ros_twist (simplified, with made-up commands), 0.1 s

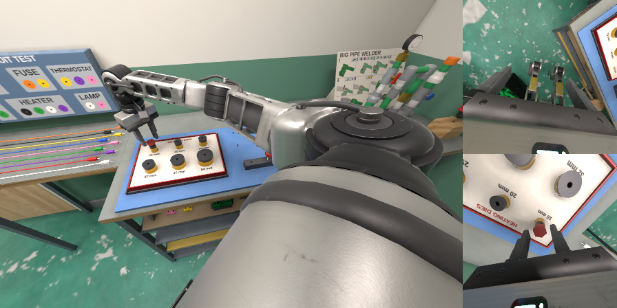R 586 -232 849, 0 0 -100, -7 100 0, 41. L 361 136 1057, 0 0 -100, 0 -100 0, 110. Base. Head -53 46. Camera 88 -65 1215, 42 -56 -72, -80 -60 0

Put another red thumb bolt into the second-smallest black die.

right_twist: {linear: {x: -0.086, y: -0.054, z: 0.080}, angular: {x: 0.00, y: 0.02, z: 0.47}}
right_gripper: {position: 0.041}
left_twist: {linear: {x: 0.000, y: 0.000, z: 0.000}, angular: {x: 0.00, y: 0.00, z: 0.00}}
left_gripper: {position: 0.110}
cmd_vel: {linear: {x: 0.000, y: 0.000}, angular: {z: 0.00}}
head: {pan: 0.00, tilt: 0.00}
